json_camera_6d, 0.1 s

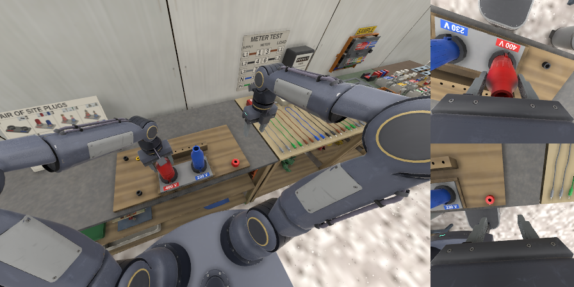R 158 -51 587, 0 62 78, 94 -27 21, 63. L -222 94 615, 0 62 78, -85 42 -33, 62. Base. Camera 677, 0 -62 -78
{"right": {"position": [0.158, -0.051, 0.587], "rotation": [-0.343, -0.736, 0.584, 0.939, -0.270, 0.212], "gripper": 0.063}, "left": {"position": [-0.222, 0.094, 0.615], "rotation": [0.532, 0.663, -0.527, -0.847, 0.419, -0.328], "gripper": 0.062}, "base": [0.000, 0.000, 0.000]}

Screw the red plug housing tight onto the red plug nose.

{"right": {"position": [0.158, -0.051, 0.587], "rotation": [-0.343, -0.736, 0.584, 0.939, -0.270, 0.212], "gripper": 0.063}, "left": {"position": [-0.223, 0.094, 0.615], "rotation": [0.532, 0.663, -0.526, -0.847, 0.418, -0.329], "gripper": 0.073}, "base": [0.000, 0.000, 0.000]}
